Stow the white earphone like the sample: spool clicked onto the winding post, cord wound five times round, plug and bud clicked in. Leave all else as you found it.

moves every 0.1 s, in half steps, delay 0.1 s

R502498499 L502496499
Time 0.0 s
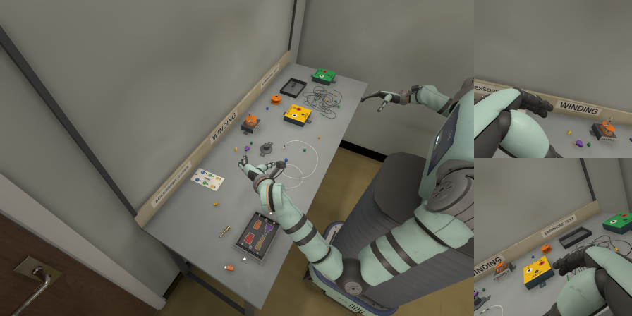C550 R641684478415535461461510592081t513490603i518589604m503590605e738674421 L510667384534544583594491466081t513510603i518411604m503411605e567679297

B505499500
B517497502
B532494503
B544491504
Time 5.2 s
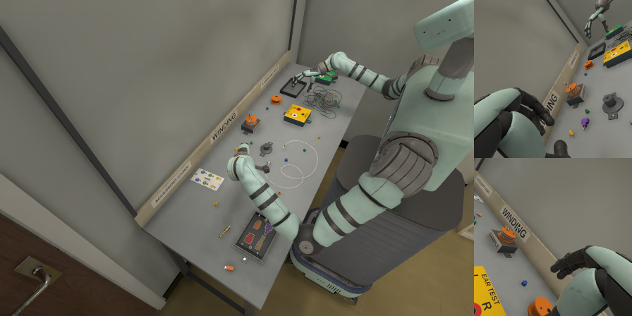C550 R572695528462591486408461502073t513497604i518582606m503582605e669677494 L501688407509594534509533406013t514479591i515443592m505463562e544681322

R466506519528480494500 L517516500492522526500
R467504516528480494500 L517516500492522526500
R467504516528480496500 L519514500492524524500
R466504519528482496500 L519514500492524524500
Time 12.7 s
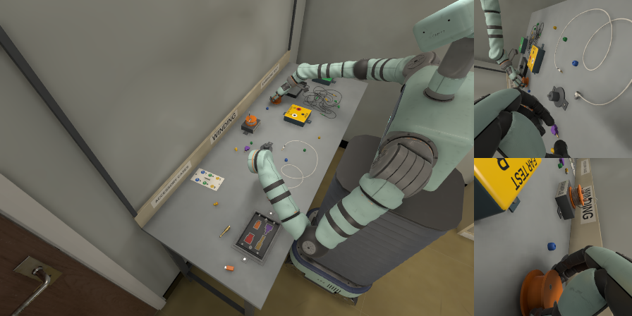C550 R544722541469589534419495441038t513515604i518563605m504566605e634658507 L511701407465591522446500416013t514479591i515443592m505463562e549684321

R502486495
R501474491
R499452485
R497430480
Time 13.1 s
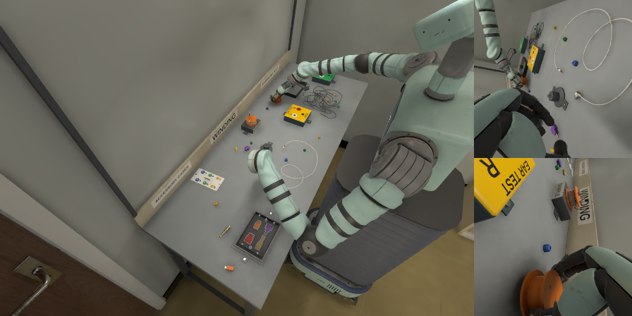C550 R544719540469589534419495441038t513514604i518563605m504566605e635652510 L511701407465591522446500416013t514479591i515443592m505463562e549684321

R494414470500502500500t502524494e518430527
R492412460500508500500t503527493i499481495m500490497
R491426452499516498500t503530491i499478494m500489497
R490448448499522498500t504532490m500488496
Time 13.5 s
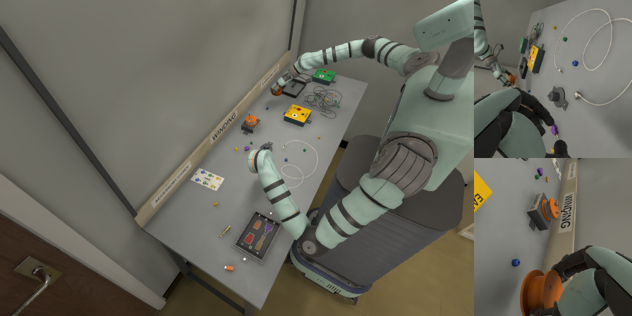C550 R543701534471589536417495445037t513515604i518563605m504566605e639637516 L511701407465591522446500416013t514479591i515443592m505463562e549684321

R491466446498526501500
R490480442498530501500
R487490441498532501500
R487492445498536501500t503527492i499480495m500490497
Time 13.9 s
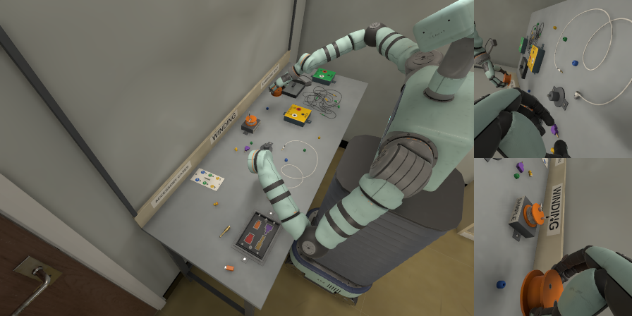C550 R541696522479589540407495463037t513515604i518563605m504565605e637625517 L511701407465591523446500416013t514479591i515443592m505463562e548684321

R487492447501536502500t503524494i499482496m500491498
R487494445501536502500t502522495i499484496m500492498e468532488
R486496443500536500500
R486496443500536500500t502524494i499482496
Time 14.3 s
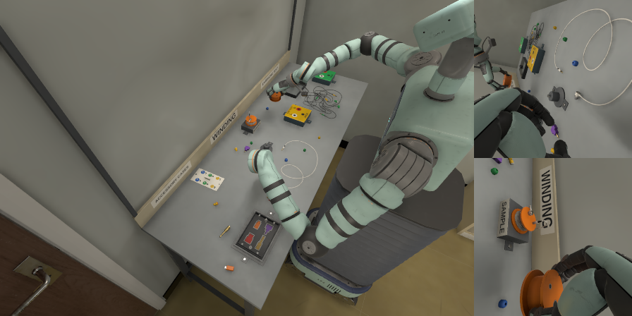C550 R538695511490589544401494489037t513515604i518563605m504565605e634634516 L511701407465591522446500416013t514479591i515443592m505463562e548684321

R487496445500536500500t503527493i499480495m500490497
R487496447501536502500t502522495i499483497m500492498
R489496446501536502500
R489496446500534500500
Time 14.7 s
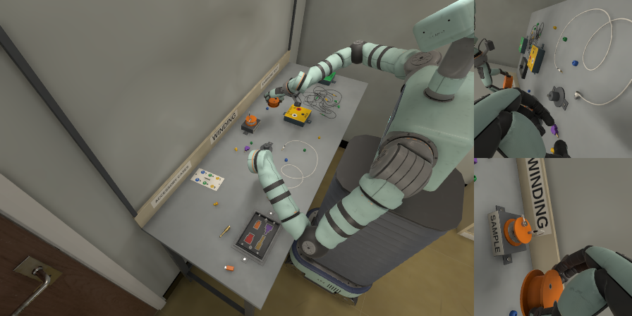C550 R535695499502589545401494516037t513515604i517564605m503565605e623640511 L511701407465591522446500416013t514479591i515443592m505463562e549684321

R487496447500534500500i500483496
R487496445500534500500
R489496446502536499500t502524495i500482496m500491498
R489496446502536499500t502522495i499484496m500492498
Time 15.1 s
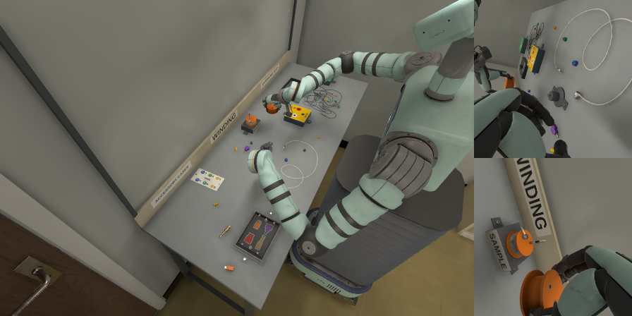C550 R532695487514589543409494541037t513514604i518563605m503565605e611646502 L511701407465591522446500416013t514479591i515443592m505463562e549684321

R489496446501534502500t502524494i499483496e445518441
R488494449501534502500t502523495i499484496
R488494449500534500500
R490496448500534500500
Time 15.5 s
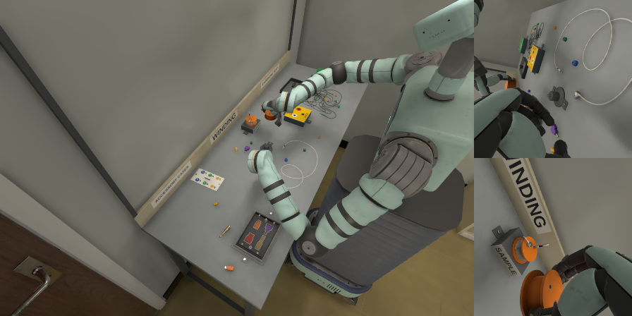C550 R529694477523589539421494561037t513514604i517563605m503565605e599651490 L511701407465591522446500416013t514479591i515443592m505463562e549684321

R489498446502534499500
R489504440502534499500t502526493i500481495m501491497e452490426
R488512436501530502500t502529492i500479495m501490497e452470430
R488526436501520502500t503532490i499478494m501489497e459470432
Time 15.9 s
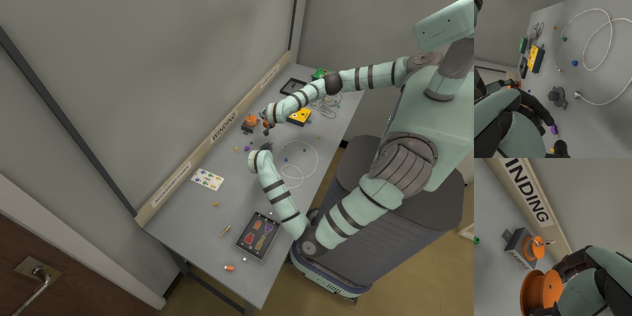C550 R527695464533589532440494580037t513514604i517563605m503565605e589653474 L511701407465591522446500416013t514479591i515443592m505463562e549684321

R491536439501510502500m500489497e470480434
R493530456e482494449
R496518472i500477494
R502508487
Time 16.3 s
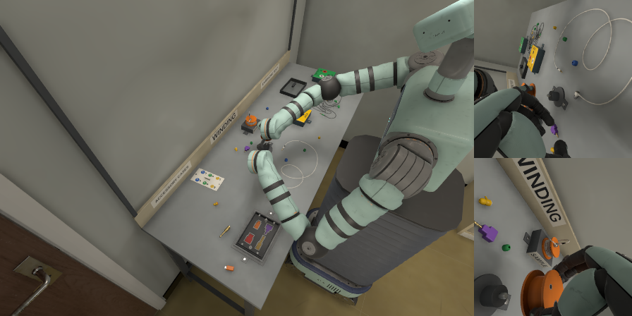C550 R523703451535589529448493585037t513515604i517563605m503565605e582649460 L511701407465591523446500416013t514479591i515443592m505463562e549684321

Rt502524494i500482496m500492498
R503498501t502522495i499484496
hold
hold
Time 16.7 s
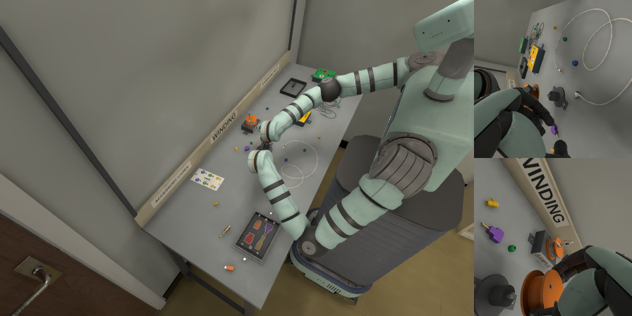C550 R523704450535589529448493585037t513515604i517563605m503565605e582649458 L511701407465591523446500416013t514479591i515443592m505463562e548684321

R504496501
hold
R504498501
R505506502499500503500
R505516502498500505500
R507524502498500507500
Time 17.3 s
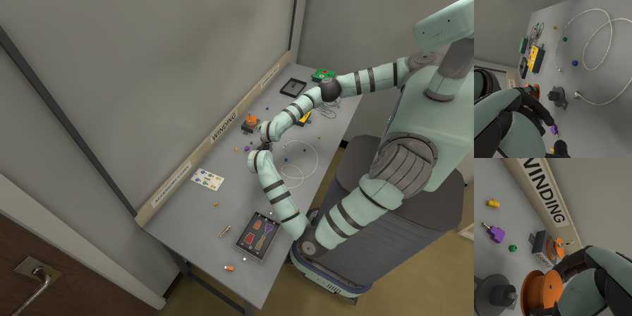C550 R523704450535589529448493585037t513515604i517563605m503565605e582650458 L511701407465591523446500416013t514479591i515443592m505463562e549684321

R507528502499500509500
R505526502
R504518501t503524494i500483496
R506510500t503527492i500480495m501491497
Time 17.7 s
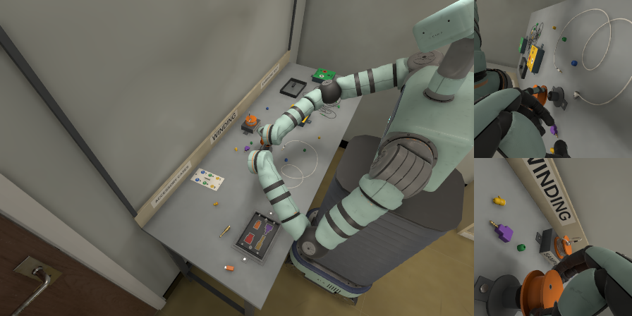C550 R524711451530591527449492586037t513515604i517563605m503565605e583652459 L511701407465591522446500416013t514479591i515443592m505463562e549684321

Rt503530491i500478494m501489497
Rt503532490i499477494 Lm501500500
Rt503531490
hold
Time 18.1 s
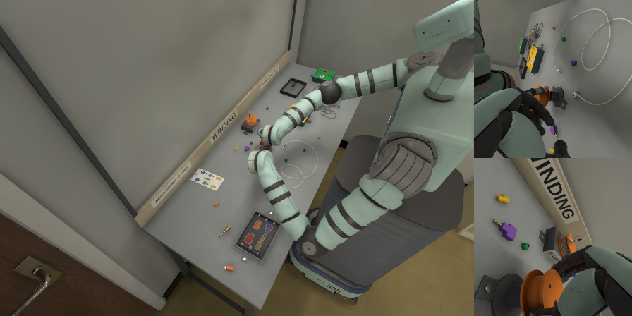C550 R524712451530592525450493586036t513515604i519563605m504565605e584653459 L511701407464591523446500416013t514479591i515443592m505463562e549684321

R506502498
R506504498
hold
hold
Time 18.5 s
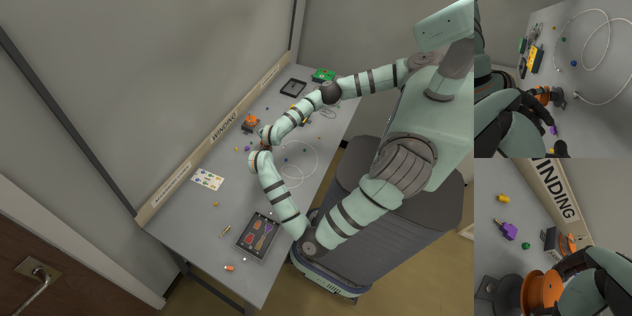C550 R524713451531592525450494586036t513515604i518564605m504565605e584653459 L511701406464591523446500416013t514479591i515443592m505464562e549684321

Lm500500501
R506504500
R506508500
R506508498
R505510496
